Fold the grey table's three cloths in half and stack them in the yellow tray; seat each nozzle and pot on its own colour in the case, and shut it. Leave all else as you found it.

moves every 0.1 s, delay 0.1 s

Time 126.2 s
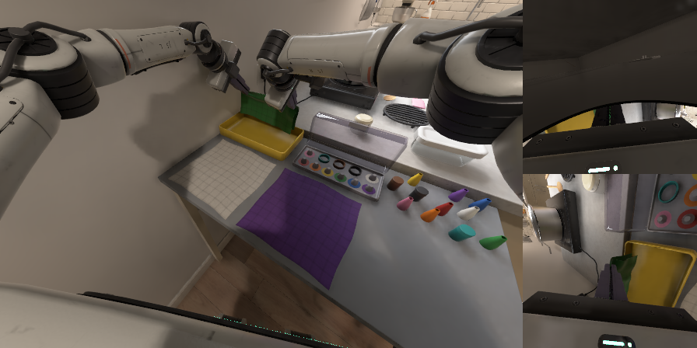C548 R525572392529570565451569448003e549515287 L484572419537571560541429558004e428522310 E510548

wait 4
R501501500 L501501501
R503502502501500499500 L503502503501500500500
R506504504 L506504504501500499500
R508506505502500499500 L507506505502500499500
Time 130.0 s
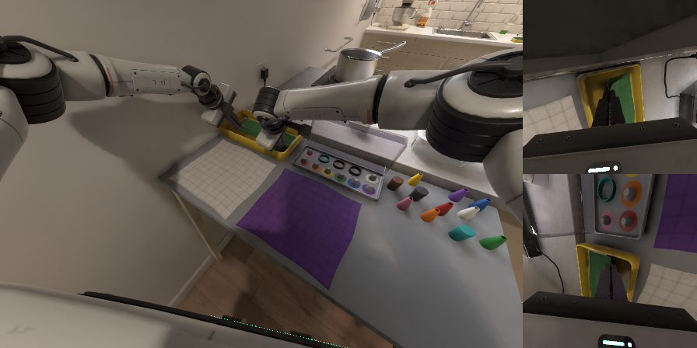C548 R516600375520581556446557438003e556522290 L475599403529582550547442567004e418522308 E510548

R499500497498499501500 L497501497497500502500
R497500496496499502500 L497500496497500502500
R497500495495499503500 L496500495496500503500
R497500495496499503500 L496500495496500503500
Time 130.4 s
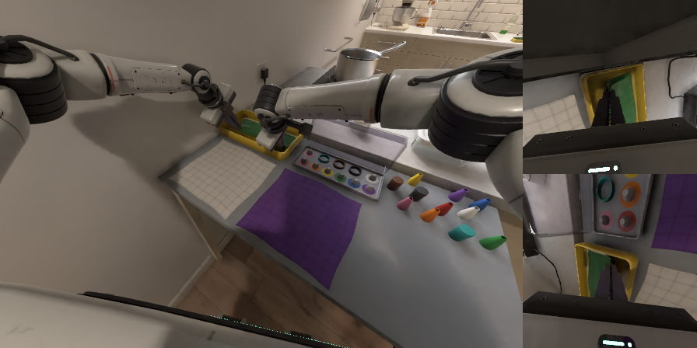C548 R515600374517583553446553434003e557522290 L474600401527584546548446569004e419522308 E510548

R498500496497500502517 L498500497497500502516
L499500499498500501500
hold
hold
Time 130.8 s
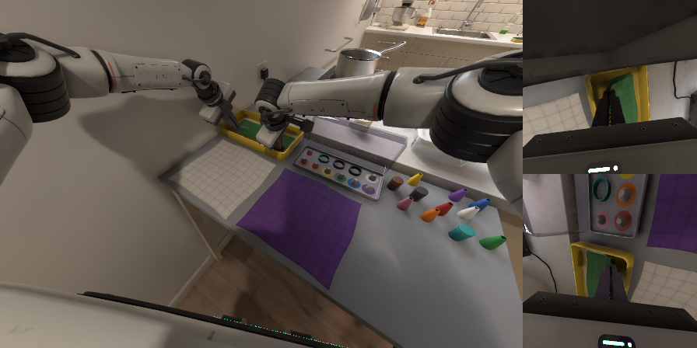C548 R514600372515585550445549432003e557522290 L473600400525587543549451572018e420522308 E510548

hold
hold
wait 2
R500499499 L500499499
R499497499 L499497498
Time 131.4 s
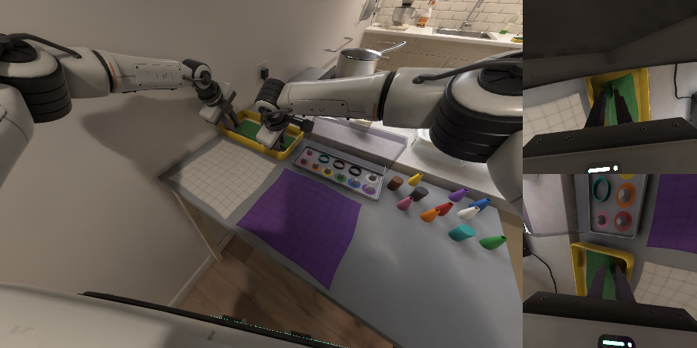C548 R514600372515585550445549433020e557522290 L473600400525587543550451572020e420522308 E510548

R498493498 L498493497
R497491496 L497491496
R497489494 L497489495
R496488494 L497487494e490496496
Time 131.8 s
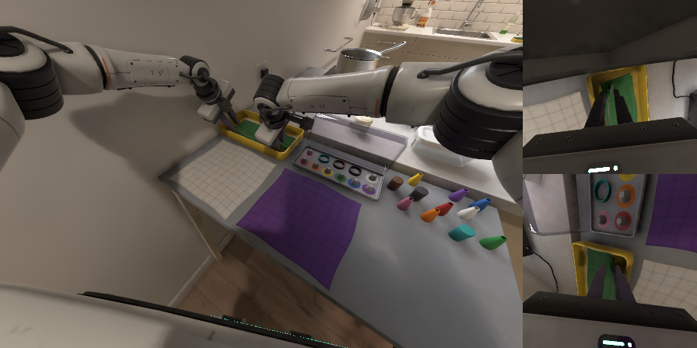C548 R513597371515585550445549433020e558520289 L472597398525587543550451571020e417519307 E510548

R496485493 L496485493e489494495
R496484492 L496484492
R496480490 L496480490
R495478488499499501500 L495478488
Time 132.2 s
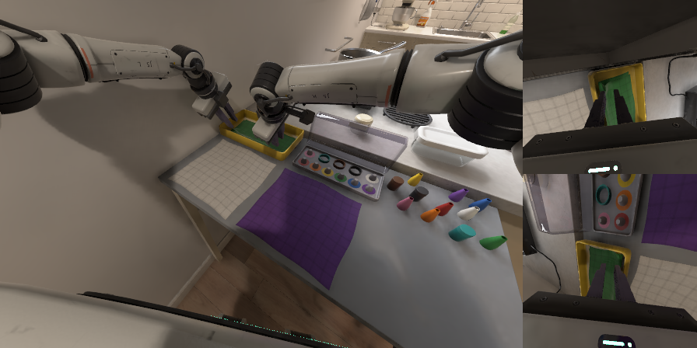C548 R512590368515585550445549433020e559515288 L470590395525587543549450571020e413515304 E510548

R495476487 L494476487499500501500
R495476487498500501500 L495475486
R495477487 L496477487499500501500
R496481489 L496481489498500501500
